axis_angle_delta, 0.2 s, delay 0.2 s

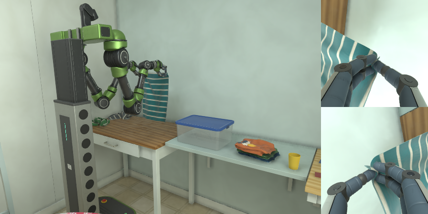R 648 -148 1286, 82 -1 -57, -56 21 -80, 0, tips 0 -6 141, 12 7 143, -12 6 144. L 651 141 1286, 82 -1 -57, 56 20 80, 0, tips 0 6 145, 12 -5 147, -12 -5 147. Base. Camera -864 -1376 1400, 75 64 -20, 65 -76 -2

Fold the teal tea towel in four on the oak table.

right position: 0.0 0.0 0.0; gripper: 0.0; thumb: 0.0 1.6 -1.0; index: 0.0 -1.3 -0.6; middle: 0.0 -1.4 -0.7
left position: 0.0 0.0 0.0; thumb: 0.0 -2.7 -1.6; index: 0.0 2.1 -1.2; middle: 0.0 2.2 -1.2
base: 0.0 0.0 0.0
